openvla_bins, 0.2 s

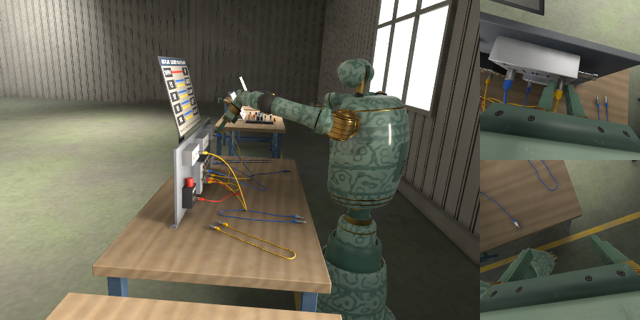R 436 -168 2020, -43 84 32, 20 -26 94, 110. L -111 -155 1780, -60 76 25, 7 -27 96, 22. Base. Camera 1429, 4 -96 -27

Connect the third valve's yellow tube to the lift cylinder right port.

128 128 128 128 128 128 255 128 128 128 128 128 128 52 128 128 128
